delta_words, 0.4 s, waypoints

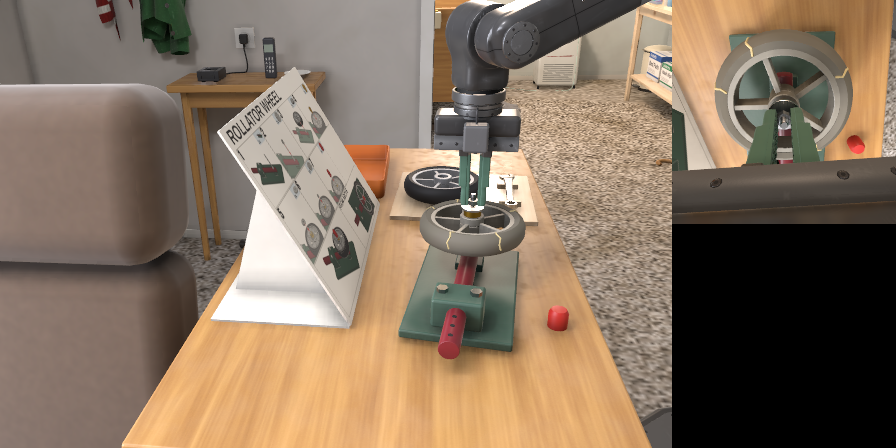R 183 330 826, 0 100 0, 97 0 -23, 12. Camera 457, -1 41 91, 100 4 0

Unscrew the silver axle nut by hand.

R left 1 ccw 49 close 12
